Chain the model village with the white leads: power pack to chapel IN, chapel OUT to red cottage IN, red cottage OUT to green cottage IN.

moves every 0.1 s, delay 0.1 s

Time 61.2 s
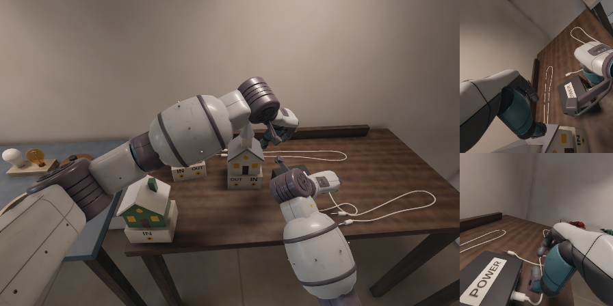C539 R580646380521588542595472510014t524534633i526582635m509554593e575655255 L533605399488593535414508449055t521480654i530404655m506404655e419585325

R513496515500501506500e502496515 L451489481499495496500
R513497516500501506500e503495515 L450492481499495496500
R514499516499500506500 L449495482499494496500
R513499517500500506500 L449496483499493496500
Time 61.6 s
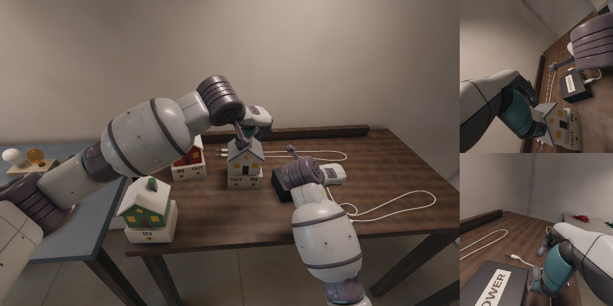C539 R585645387514590541598481509014t524534633i526582635m509554593e575653261 L513600391492594534419514443055t521480654i530404655m506404655e399588317

R512502516500500505500 L448499484499493496500
R512502516501501504500 L447500486499493496500e455500468
R513502516501501504500 L447499488499493496500
R513505515500500504500 L447499489499492496500
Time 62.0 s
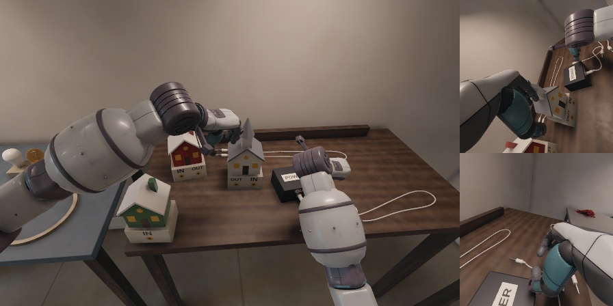C539 R590645394507591541599488508014t524534633i526582635m509554593e575651267 L491599384495594533426519435055t521480654i530404655m506404655e380589304

R512507515501499504500 L447500490500492496500
R512507515501500503500 L447500491500492496500
R511508515501500503500 L446500492500491496500
R511509515501500503500 L446500493501491496500e465489458
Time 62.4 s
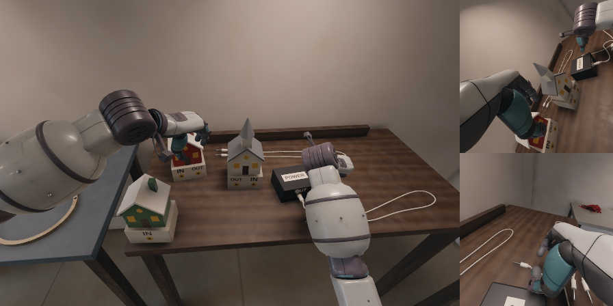C539 R595648401502591542599494509014t524534633i526582635m509554593e575650271 L468598380497594533436523427055t521480654i530404655m506404655e362588287

R511511513501499502500 L447501493501491496500e466487457
R510511512501499502500 L447501493501490496500e469486457
R509513510501500502500 L447502492501490496500
R507512509e504498502 L447502492502490496500
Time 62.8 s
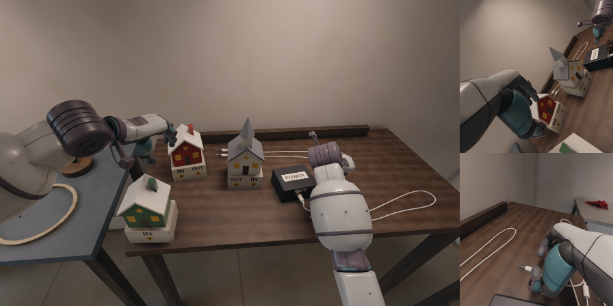C539 R600653406498591542599498510014t524534633i526582635m509554593e576648273 L445598377498594534449529419055t521480654i530404655m506404655e348583269

R505513507501500501500 L447503491502490496500
R504513506 L447503490502490497500
R504514504 L448504490502490497500
R503513503 L449504490502490496500
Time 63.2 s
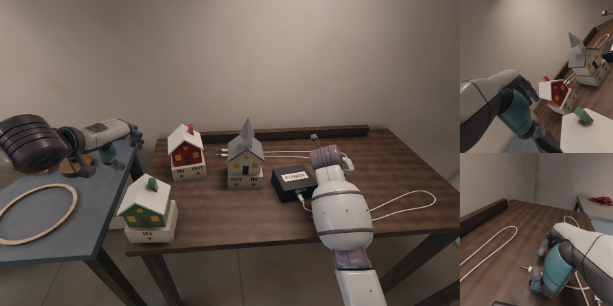C539 R602658409496590543600499510014t524534633i526582635m509554593e577648274 L425599374498593537461533414055t521480654i530404655m506404655e337575249

R501512502 L453504490502490497500
R500510501 L458504491502491497500
R500510500 L465504493502493498500
R500509500 L473502495501495499500
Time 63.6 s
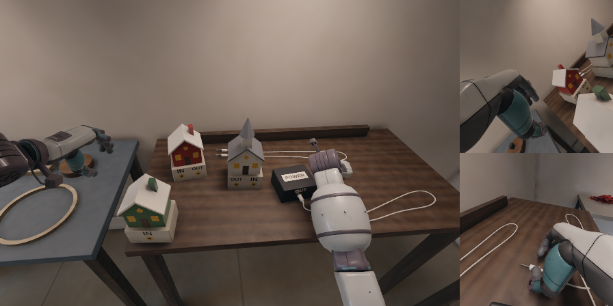C539 R602663410497590543600499510014t524534633i526582635m509554593e577648274 L403601369498592540477538411055t521480654i530404655m506404655e331563232

R500506500500500501500 L485501497500497499500
L495501499
hold
hold
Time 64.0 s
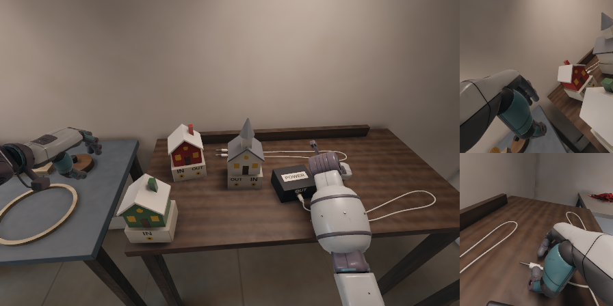C539 R602665410496590543600500510014t524534633i526582635m509554593e577648273 L397601368498591540481539410055t521480654i530404655m506404655e329557227

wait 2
R500499501 L500499500
R500498501
L500499501
hold
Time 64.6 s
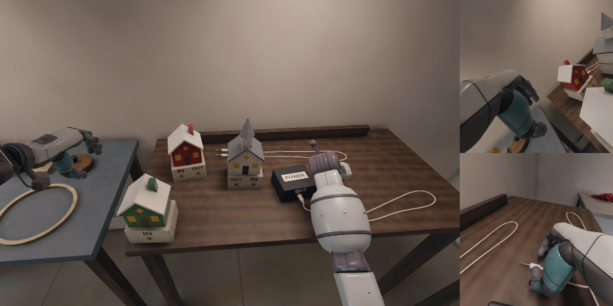C539 R602664410496590543600500510014t524534633i526582635m509554593e577648273 L397601368498591540481539410055t521480654i530404655m506404655e329557227

hold
hold
R500501500
R501503500501498500500
R501505500
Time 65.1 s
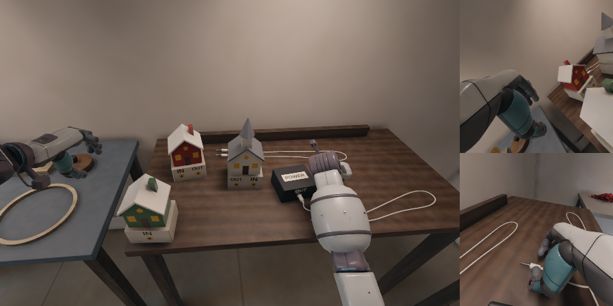C539 R602665411496590544599500510014t524534633i526582635m509554593e577648273 L397601368498591540481539410055t521480654i530404655m506404655e329557227

R502506500500498499500
R501505500500497499500
R501506500
R501506500
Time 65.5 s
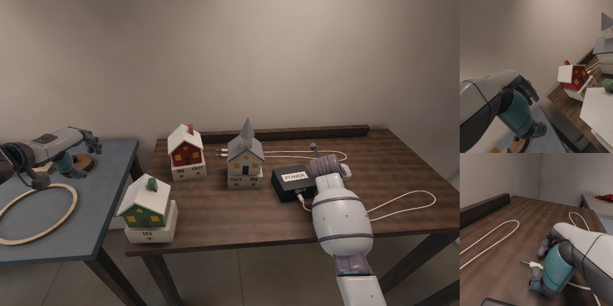C539 R603667410495590544599499514014t524534633i526582635m509554593e578649271 L397601368498591540481539410055t521480654i530404655m506404655e329557227

R501506500
R500506500e504500497
R500506500
R500506500
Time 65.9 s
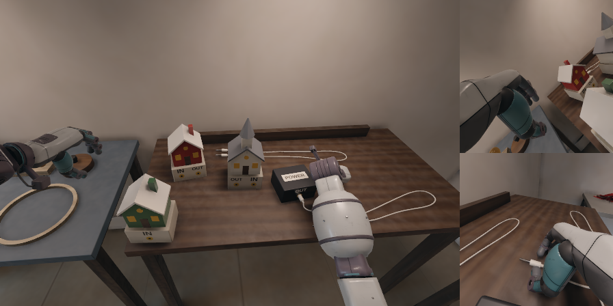C539 R603670411495590544599499514014t524534633i526582635m509554593e579649270 L397601368498591540481539410055t521480654i530404655m506404655e330557227

R500506500
R500506500
R500506500
R500500500
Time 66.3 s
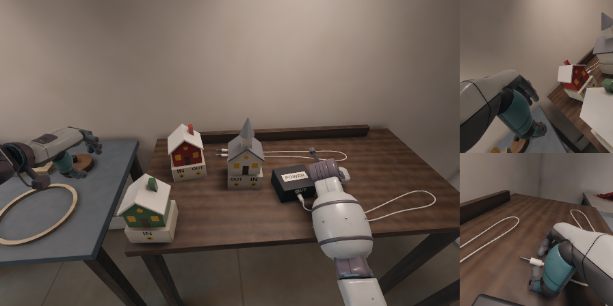C539 R603672411495590544599499514014t525534633i526582635m509554593e579649270 L397601368498591540481539410055t521480654i530404655m506404655e330557227

hold
Rt499500500
hold
hold
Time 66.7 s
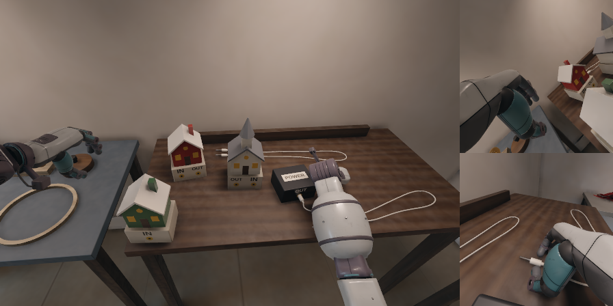C539 R603671411494590544599499514014t524534633i526582635m509554593e579649270 L397601368498592540481539410055t521480654i530404655m506404655e329557227

hold
Rt499501500i500498500
Rt500504500i501495500
hold
Rt500504500i500495500
Ri500495500
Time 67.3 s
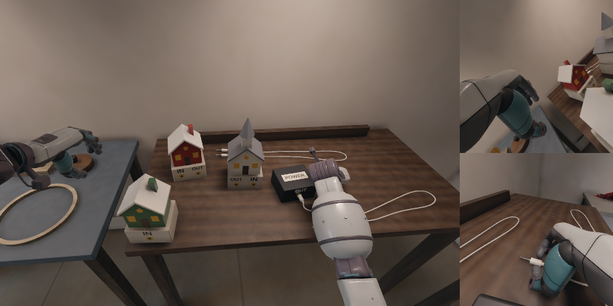C539 R603671411495590544599499514009t524537633i526578635m509554593e579649270 L397601368498591540481539410055t521480654i530404655m506404655e329557227

Ri501495500
Rt500502500i501495500
Rt500503500i501495500
Rt500504500i500495500
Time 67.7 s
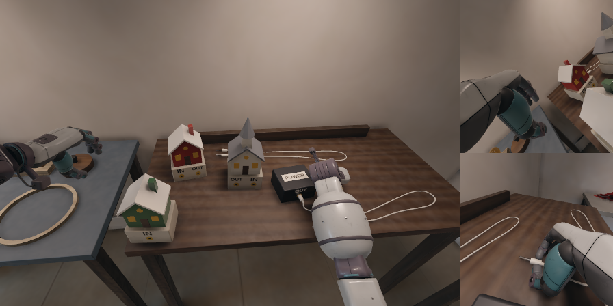C539 R603671411495590544599499514004t524539633i527573635m509554593e579649270 L397601368498591540481539410055t521480654i530404655m506404655e329557227

Rt500499500i500499500
Rt500501499i500499499m500500498
R500501500t500502498i500498497m500499496
R500502500i500498498
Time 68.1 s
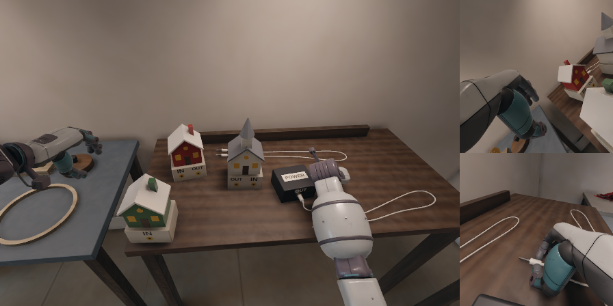C539 R603671411495590544599499514002t524540633i527571636m509554593e579649270 L397601368498591540481539410055t521480654i530404655m506404655e329557227

Rt500504499i500496499m500500496
R500501501m500500496
Rm500500496
R500502501500499500500m500500496
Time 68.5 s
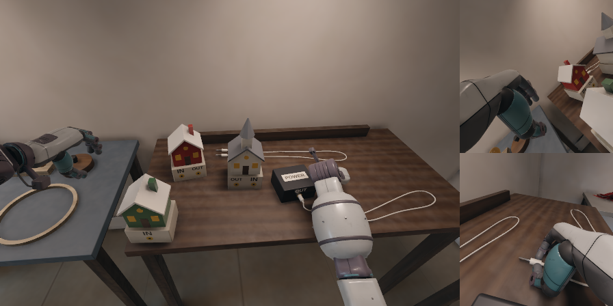C539 R603672411495590544599499514001t524541632i527570635m509554588e579649270 L397601368498591540481539410055t521480654i530404655m506404655e330557227

Ri501497498m500500496
hold
Rm500501497
R500501500
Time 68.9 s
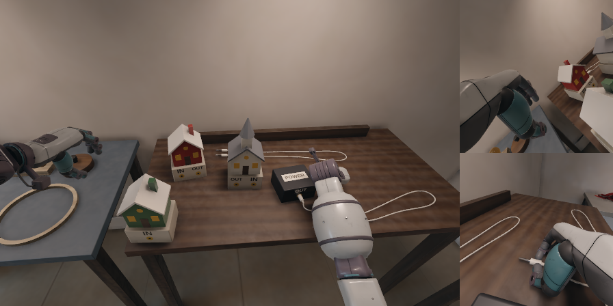C539 R603672411494590544599499515000t524541632i527570635m509554583e579649270 L397601368498591540481539410055t521480654i530404655m506404655e330557227

hold
hold
R501498500t501505499i501495498 L503499503500501500500
R501493500t502511496i502490495m500500501 L508499506499502500500
R500485500t503518492i503484491 L513499510499504500500
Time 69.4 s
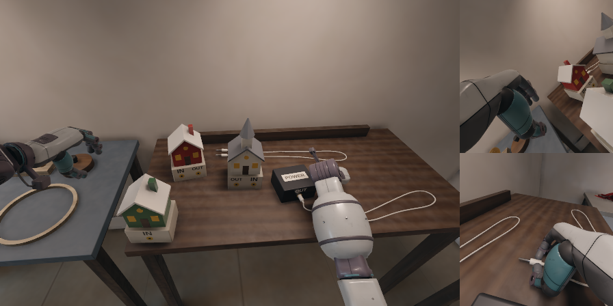C539 R603671411494590544599499515001t524541633i528570635m509555581e579649270 L398601369498591540480539410055t521480654i530404655m506404655e330558228

R501480498t503519491i503483489m500500499 L518499513499506500500
R505479489500501500500t502516493i502485492m500501497 L524499518498508500500
R509481478500502500500t501511495i502488494 L530498522498509501500
R511484466500503500500t501509496i501490495m500501497e509507475 L536498526497511501500
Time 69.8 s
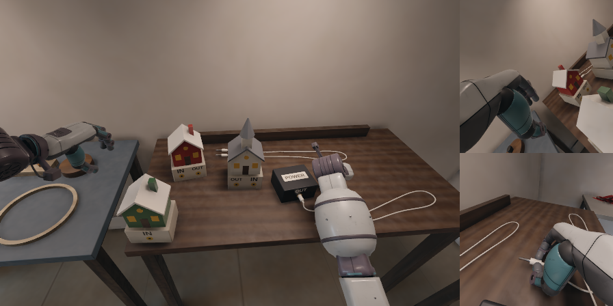C539 R604664409495590544599499514000t524543633i528569635m509555580e580649270 L406600374501592538473537411055t521480654i530404655m506404655e332566236

R511487458500503499500t502512494i499488493m500500499e510509468 L540498528497513500500
R506489454500503499500t503514493i503487492e506510464 L542498530497514501500
R498490453500503499500t503516492i503485491e500510464 L543500530497514501500
R487491454500503498500t503518491i503483490e494509465 L543500530497514501500
